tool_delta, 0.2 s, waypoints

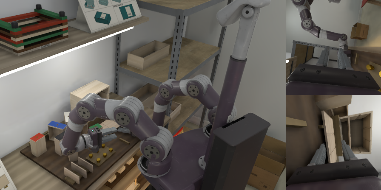R -55 987 1300, -92 20 33, -19 -98 7, 50. L -71 860 1068, 85 1 52, 0 100 -1, 30. Base. Camera 1042, 4 51 86, 100 -8 0

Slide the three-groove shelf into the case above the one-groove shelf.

R501502514500500500500 L500500500 B500500500
